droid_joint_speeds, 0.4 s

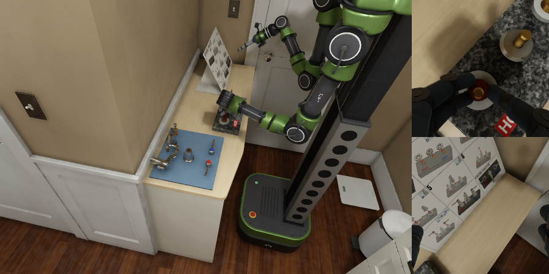R joints 51 -14 138 44 -88 82, 391 -467 287, 46 -45 -77, -71 -71 0, 126, tips 0 -75 146, 12 74 147, -12 74 147. L joints -20 -1 95 48 -95 49, 441 -39 88, 29 -39 -87, -81 -58 -1, 11, tips 0 14 144, 12 -14 146, -12 -14 146. Torso joints 783. Base. Camera 333 1028 988, 13 -69 -71, -97 -24 5

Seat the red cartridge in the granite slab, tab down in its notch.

[0.00, 0.00, 0.00, 0.00, 0.00, 0.00, 0.00, 0.000, 0.000, 0.000, 0.000, 0.000, 0.000, 0.000, 0.000, 0.000, 0.01, 0.06, -0.06, -0.02, -0.12, -0.10, 1.00, 0.000, 0.000, 0.000, 0.000, 0.000, 0.000, 0.000, 0.000, 0.000, 0.000, 0.000, 0.000, 0.000]
